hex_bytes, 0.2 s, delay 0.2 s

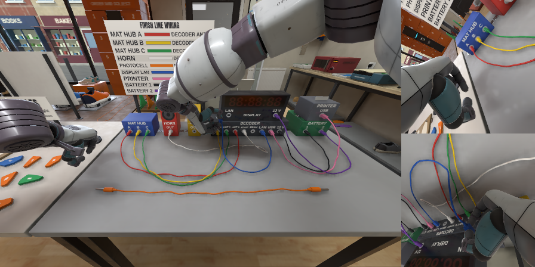R 92 272 533, 88 5 46, -8 100 4, 1, tips 24 42 133, 27 71 135, 9 56 78. L -421 335 362, -37 92 8, 0 9 -100, 6, tips 24 -39 133, 26 -77 135, 8 -54 93. Base. Head 0 33. Camera 394, 0 55 84, 100 0 0

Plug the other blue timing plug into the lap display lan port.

7DF7F68C27F87EE80DFFF7FB80D7F8800800800800800800800800800800800800F29800800800800800800800800800800800800800800
